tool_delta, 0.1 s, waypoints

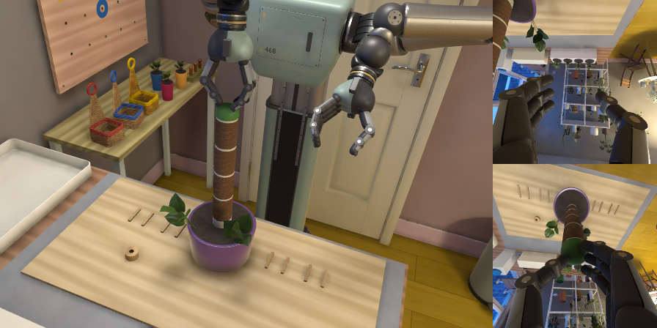R -12 434 823, 0 98 -22, 99 -2 -12, 24, tips 0 -19 143, 23 17 146, 0 22 146, -23 16 146. L 223 494 776, -37 60 -71, 88 -1 -47, 65, tips 0 42 145, 23 -41 147, 0 -41 147, -23 -40 146. Base. Camera 901, 4 59 81, 100 -6 0

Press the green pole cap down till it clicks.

R501500508501501500485t500499500i500502500m500500500r500502500 L500501502500500500501t500500500i500499500m500500500r500500500 B501500500
